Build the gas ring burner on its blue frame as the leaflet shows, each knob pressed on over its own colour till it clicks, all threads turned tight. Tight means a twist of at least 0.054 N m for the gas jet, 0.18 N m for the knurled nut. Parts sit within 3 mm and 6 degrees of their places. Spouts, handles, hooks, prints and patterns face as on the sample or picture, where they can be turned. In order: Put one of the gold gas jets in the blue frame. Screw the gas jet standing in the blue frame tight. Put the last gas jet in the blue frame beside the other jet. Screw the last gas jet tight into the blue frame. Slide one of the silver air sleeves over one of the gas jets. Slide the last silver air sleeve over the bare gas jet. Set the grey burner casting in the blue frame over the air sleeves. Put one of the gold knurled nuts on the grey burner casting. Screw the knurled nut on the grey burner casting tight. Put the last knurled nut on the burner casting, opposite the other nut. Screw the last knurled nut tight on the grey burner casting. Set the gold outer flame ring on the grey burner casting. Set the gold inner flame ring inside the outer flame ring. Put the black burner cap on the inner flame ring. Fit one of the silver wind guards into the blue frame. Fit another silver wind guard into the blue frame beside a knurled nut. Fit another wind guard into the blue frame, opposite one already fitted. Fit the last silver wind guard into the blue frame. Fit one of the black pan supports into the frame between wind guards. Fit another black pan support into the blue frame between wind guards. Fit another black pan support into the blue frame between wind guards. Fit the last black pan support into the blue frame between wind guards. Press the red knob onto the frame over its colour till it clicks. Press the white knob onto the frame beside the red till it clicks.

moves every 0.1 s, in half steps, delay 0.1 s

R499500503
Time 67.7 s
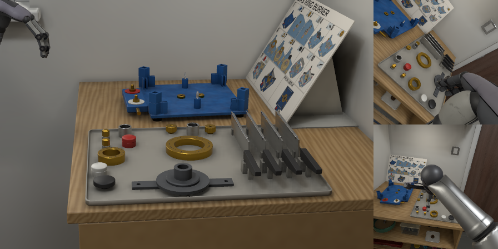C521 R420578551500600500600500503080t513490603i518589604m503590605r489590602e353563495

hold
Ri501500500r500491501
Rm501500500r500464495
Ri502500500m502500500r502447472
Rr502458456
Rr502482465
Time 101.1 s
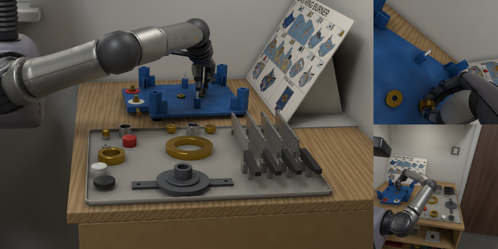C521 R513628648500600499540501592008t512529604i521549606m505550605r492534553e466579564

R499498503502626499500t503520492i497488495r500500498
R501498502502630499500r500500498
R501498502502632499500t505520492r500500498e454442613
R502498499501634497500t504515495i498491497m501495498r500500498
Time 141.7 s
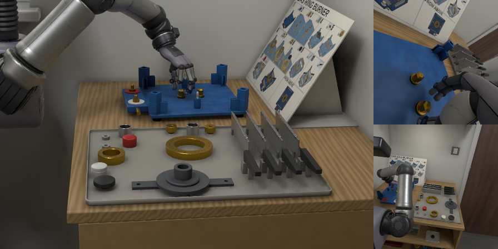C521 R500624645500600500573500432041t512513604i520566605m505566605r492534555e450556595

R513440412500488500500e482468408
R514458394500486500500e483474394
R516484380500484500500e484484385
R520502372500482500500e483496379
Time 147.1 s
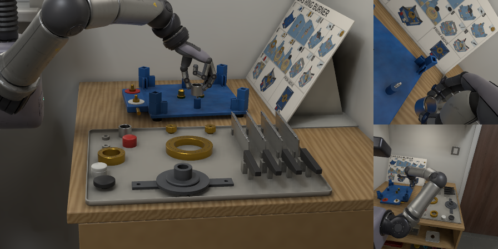C521 R510612618499600499598501520023t512521604i520557605m505557605r492535548e446559550

R509496638502400499500e567542550
R509508633502404499500e572550556
R509518622502414499500e569556560
R507530597502432499500
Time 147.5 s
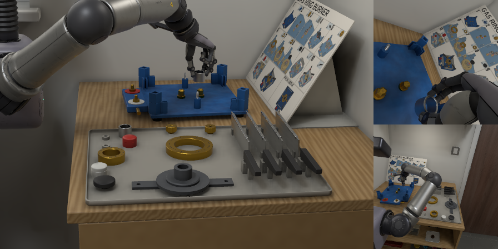C521 R511612640500600499573501568023t512521604i520557605m505557605r492535547e457566559

R501540565502454499500
R500538535502474499500
hold
R498510505
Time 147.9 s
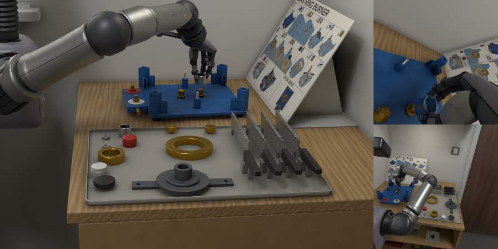C521 R512618648500600500557500582023t512521604i520557605m505557605r492535547e462572564

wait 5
R498500501
hold
hold
R500506500t499513497m501493498r499501499
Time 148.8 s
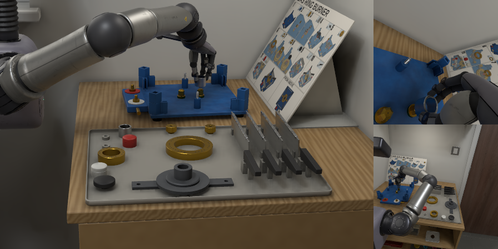C521 R512619648500600500557500582023t512521604i520557605m505557605r492535547e463572564

R501512502
R501514502498498501500
R499512503
R498510501
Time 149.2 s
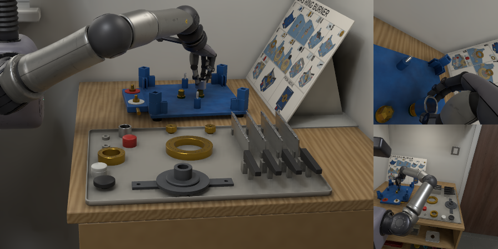C521 R512621648500600500556500583023t511521604i520557605m506557606r491536546e463573564

R498512501500500500500t502513496
R498516501
R498520501
R498522501
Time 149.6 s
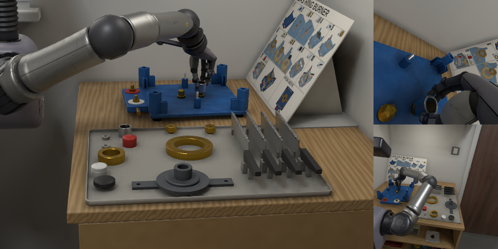C521 R512623648500600499556501583023t511521604i520557605m506557606r491536546e463574564

R498522501
R498518501
R498512501
Rt503513497
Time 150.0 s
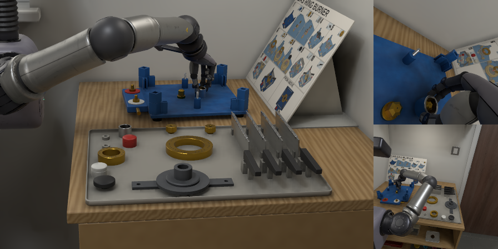C521 R512627648500600500556500583023t511521604i520557605m506557606r491536546e464574564

R498502501
hold
hold
Rt500507499i499497500m500496499
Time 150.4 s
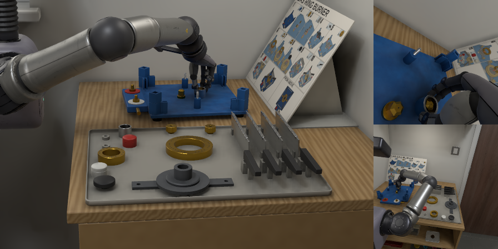C521 R512627648500600500556500583023t513521604i520557605m506557605r491536546e464575564

R499498503t499500500i500499500m500500501
Rt500499500i500501500m500502500
Rt500498500i500503500m500503500
Rt500497500i500504500m500504500
Rt500494500i500506500m500507500r500499502
Ri500505500r500499504
Rr500499504
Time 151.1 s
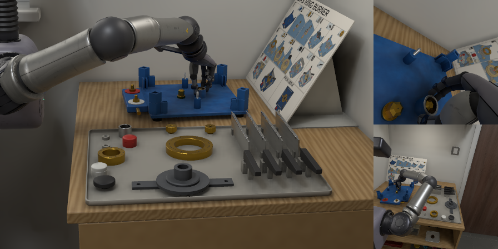C521 R512627648500600499556501583035t512515604i520563605m506564606r491536547e464575564

Rm499501499r501499505
R498490501t500497500i500503500m499502499r501499504
R498474501r500499504
R494456496500496500500
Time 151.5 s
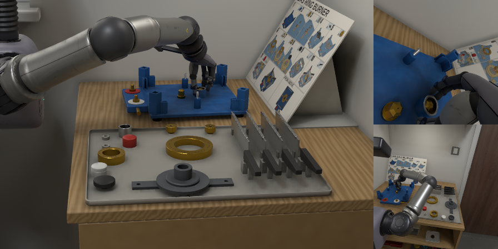C521 R512627648500600499556501583040t512513604i520566605m505566605r492534553e464574564

R487442486500486500500e493498479
R475442467500468500500r500500501e495512457
R461456443500446500500
R445472421500426500500
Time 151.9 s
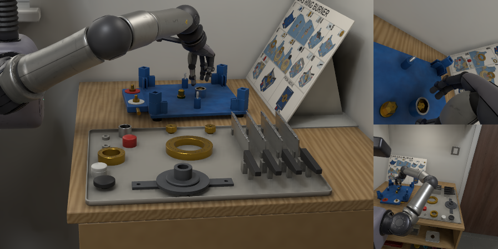C521 R511619646500600499550500586044t512511604i520568605m505568605r491534555e463574561

R431480405500410500500
R424484398500400500500
R420484393501396502500e483548435
R421486390501394502500e484544446
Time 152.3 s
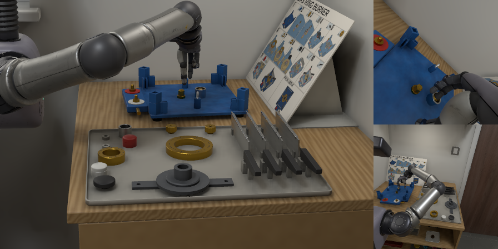C521 R501615632501600499506501600044t512511604i520568605m505568605r491534556e461581548

R421488390501394502500e483534455
R422494392498394501500e484528461
R423502396498396501500
R424514398498398501500
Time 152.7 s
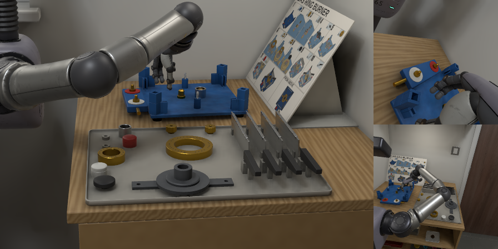C521 R486613611501600500442500581044t512511604i520568605m505568605r491534556e457588538

R427530399499402503500
R430538406499408503500
R438538416498418501500
R449532431498432501500
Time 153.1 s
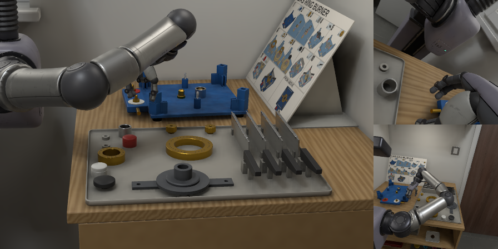C521 R474617594500600501408500538044t512511604i520568605m505568605r491534556e452592531

R460524447496448502500e478500479
R473516468496464502500e484492487
R485508485
hold
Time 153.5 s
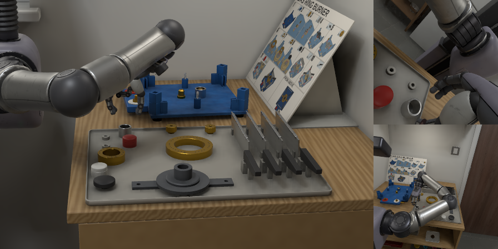C521 R468621586500600500400500509044t512511604i520568605m505568605r491534556e449592529

hold
R500498500500500500500
hold
hold
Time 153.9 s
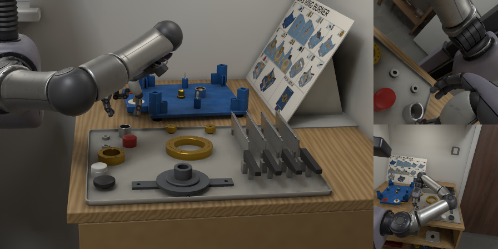C521 R467622585500600500400500508044t512511604i520568605m505568605r491534556e449592528

R501512502t501502500i500499500
R502524504t501501500m500499500
R502538504
R501542502
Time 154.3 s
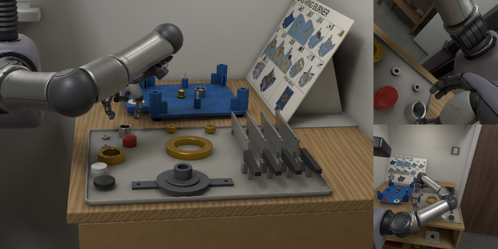C521 R468625585500600500400500508043t513512604i520567605m505567605r491534556e449593528

R501540502
R501530502
R499518503
hold
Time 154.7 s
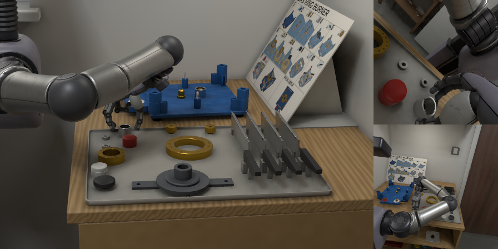C521 R468630585500600500400500508042t513512604i520567605m505567605r491534556e449594528

hold
hold
R500500500t500504500i500496500m500496500
Rt500512500i500488500m500488500
Ri500488500
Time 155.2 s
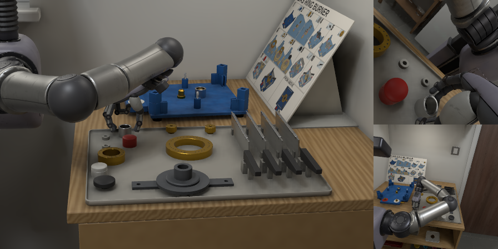C521 R468631585500600500400500508033t513516604i520562605m505562605r491534556e449595528

R499500503t500510500i500495500
Rt500499500m501500500
Rt500505499i499497499m500498499r500500499
Rt501511497i499493498m500495498r500500497
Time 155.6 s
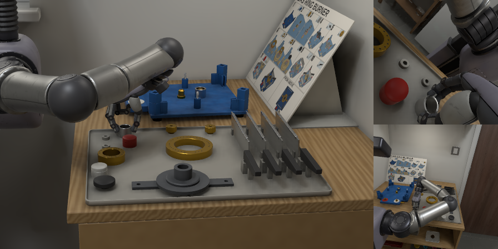C521 R468631585500600500400500508026t513519605i520557606m505558605r491534555e449595528

Rt501514496i499493498m500494498
Rm500494498r500500498
R498496501t501514496i499492498m500493497r500500498
R498482501m499493498r500500498
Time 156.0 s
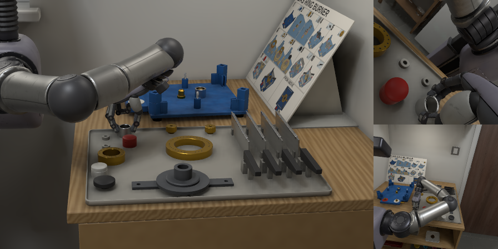C521 R468631585500600500400500508023t513521604i520557605m505557605r491534552e449595528

R500464504502502499500t501513497r500500498
R508446518502508499500
R518432538500514500500m500493498r500501498
R531426563500524500500
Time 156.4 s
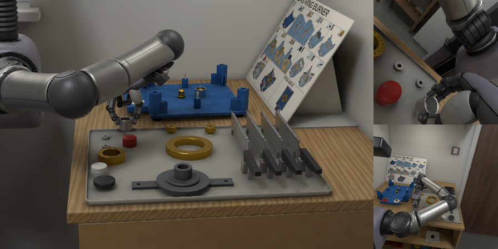C521 R469625586500600501401500510023t513521604i521556605m505557605r491534550e449593528

R542426584500532500500
R548432597500538500500r500501498
R550440603500540500500e543464575
R552458608500542500500e542474578
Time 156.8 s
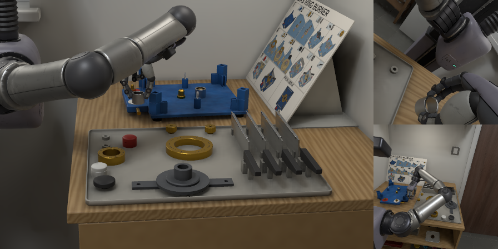C521 R477612602500600500405500531023t513521604i521556605m505556605r491536548e458584541

R557478615500544500500e541484580
R560496620500546500500
R562504621499548498500
R562514621501548497500
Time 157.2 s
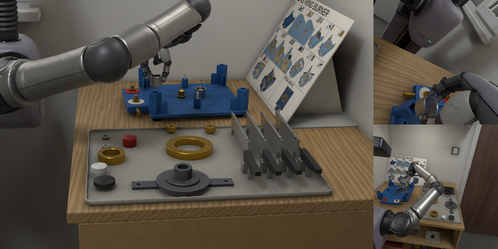C521 R487610621499600500416500554023t513521604i521556605m505556605r491536547e464582555

R561520622501548497500
R557528615501544497500
R550534603502540499500
R536542574500530500500
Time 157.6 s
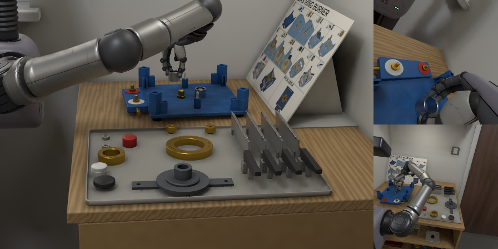C521 R497614640500600500433500574023t513521604i521556605m505556605r491536547e468581570

R521544545
R510534519499508498500
R503518507501504497500
hold
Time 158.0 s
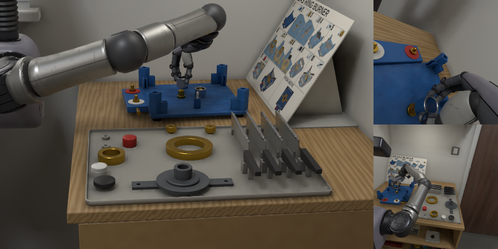C521 R500620646500600500439500579023t513521604i521556605m505556605r491536547e470583574

hold
hold
R496502500
R494504501500498500500
R494506501
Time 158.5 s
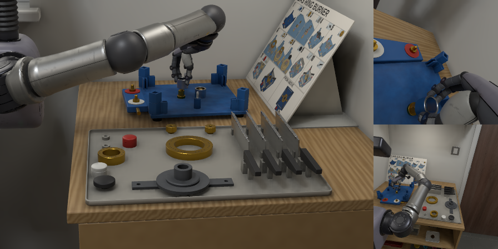C521 R500620646500600500440500580023t513521604i521556605m505556605r491536547e470584573

R496508500
R498510501
R498512501
R498514501
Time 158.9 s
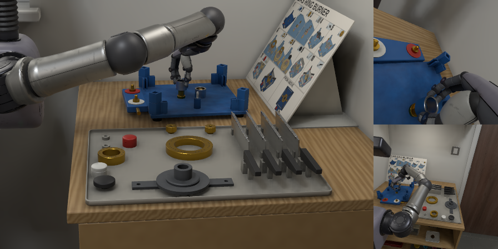C521 R500622646500600500439500579023t513521604i521556605m505556605r491536547e470584573

R498518501
R498522501e505516496
R498522501
R498518501
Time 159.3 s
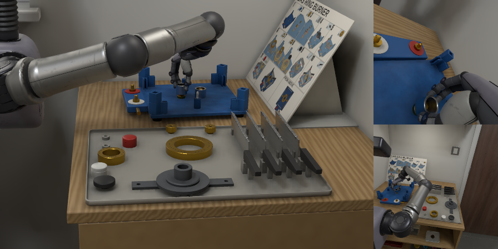C521 R500625646500600500439500579023t513521604i521556605m505556605r491536547e470586572

R498512501
hold
hold
hold
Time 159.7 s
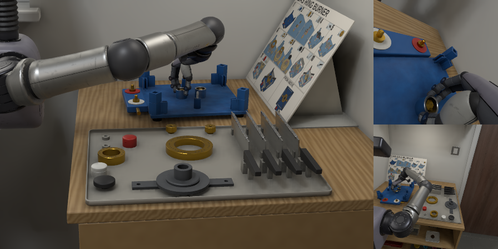C521 R500627646500600500439500579024t513520604i520556605m505556605r491536547e471587572

Rt500507499i499496500m500497499
R498498501t500501500i500500501m500499500
Rt500499500i500502500m500502500
R498498501t500498500i500503499m500503500
Rt500497500i500504499m500504500
Rt500494500i500507500m500507500r500499502
Rt500495500r500499504
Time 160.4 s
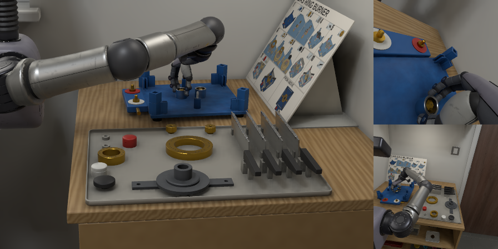C521 R500627646500600500439500579031t513517605i521560605m505561605r491536547e471587572

Rr500499505
R499496503t500499500r500499505
R499484503t500495500i499505500m500505500r500499504
R498466501
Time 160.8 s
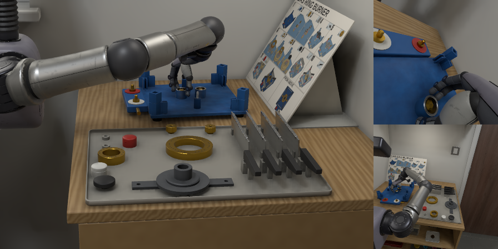C521 R500627646500600500439500579042t513512605i520566605m505567605r491534554e471587572

R497446488500502500500
R499434472500506500500r500500501
R500444439500512500500i500501500
R500464409500518500500
